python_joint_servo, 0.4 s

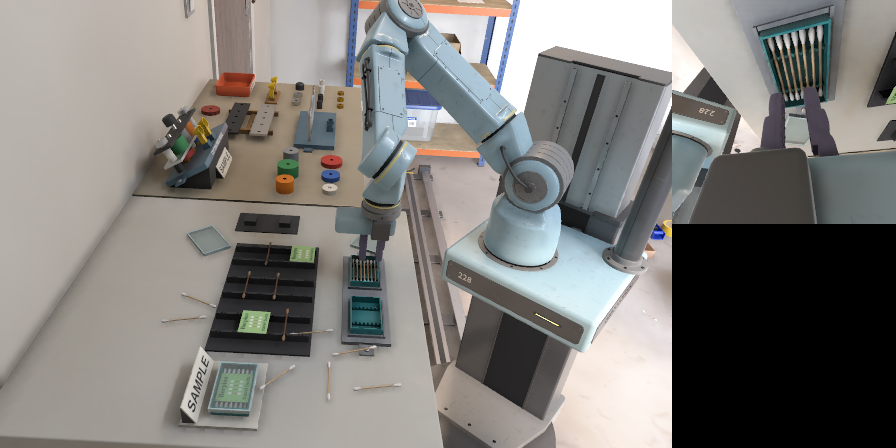R joints -100 -52 -99 134 -85 71 -16, 384 -141 49, 0 -1 -100, 65 -76 1, 18. Torso joints 536. Camera 1060 328 639, -64 -54 -54, -67 74 5
arm.servo_j([-1.746, -0.915, -1.720, 2.330, -1.484, 1.233, -0.279])
arm.gripper.move(0.018)
torso.move(0.536)

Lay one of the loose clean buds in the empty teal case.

arm.servo_j([-1.996, -0.939, -1.789, 2.131, -1.460, 1.293, -0.278])
